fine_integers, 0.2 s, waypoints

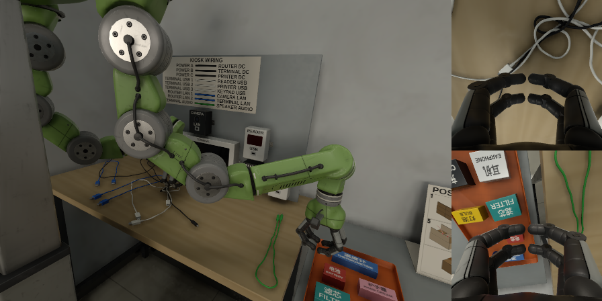R 339 -574 922, 5 0 -100, 17 99 0, 3, tips 19 -9 131, 18 10 130, -18 9 131, -18 -9 130. L 419 5 912, 1 -5 -100, 100 5 1, 3, tips 19 9 131, 18 -9 130, -18 -10 131, -18 10 130. Base. Camera -247 -581 1336, 85 46 -28, 49 -87 6
33874,-57440,92225,2657,30844,-13,296,1873,-931,13069,1842,965,13015,-1842,946,13062,-1842,-936,13047,41865,530,91170,21357,22523,-441,259,1871,926,13069,1842,-933,13044,-1842,-980,13088,-1842,966,13040,0,0,0

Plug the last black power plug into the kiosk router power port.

33891,-57384,92253,2655,30839,-4,265,1871,-963,13044,1842,988,13030,-1842,902,13033,-1842,-971,13030,39200,-4562,91276,23393,20350,-563,621,1871,1226,13068,1842,-1233,13044,-1842,-1180,13088,-1842,1266,13039,3,3,-4
